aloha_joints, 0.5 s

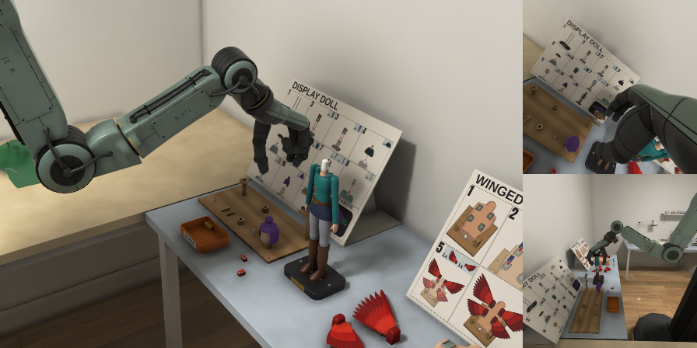R joints 6 11 108 7 -82 -11, 629 -12 983, 1 -1 -100, 99 11 0, 57, tips 19 18 149, 31 94 149, 8 94 149, -13 48 79. Torso joints 762. Camera 33 -1038 1590, 42 77 -47, 89 -46 2
[0.100, 0.184, 1.882, 0.123, -1.426, -0.194, 0.50, 0.019, 0.018, 0.149, 0.031, 0.094, 0.149, 0.008, 0.094, 0.149, -0.013, 0.048, 0.079, 0.762]

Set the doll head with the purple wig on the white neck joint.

[0.050, 0.107, 1.640, 0.108, -1.111, -0.184, 0.50, 0.019, 0.018, 0.149, 0.031, 0.094, 0.149, 0.008, 0.094, 0.149, -0.013, 0.049, 0.078, 0.762]
